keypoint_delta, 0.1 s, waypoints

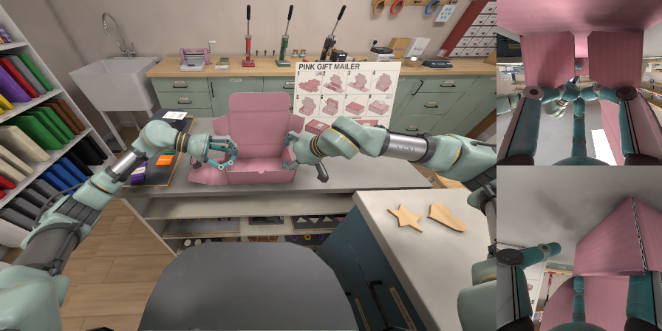R 155 388 439, -23 76 61, -97 -25 -4, 64, tips 0 -39 141, 30 21 140, -39 22 140. L -38 355 406, 95 32 3, -18 45 87, 6, tips 0 12 133, 9 -5 133, -9 -6 133. Base. Head 0 45. Camera 1294, 0 71 71, 100 0 0

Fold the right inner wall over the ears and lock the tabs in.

R506509505492499494519510497t500500500i505477498m512495501 L503519498498502514503490489t500500500i521507504m500500500 B500499500 E499499
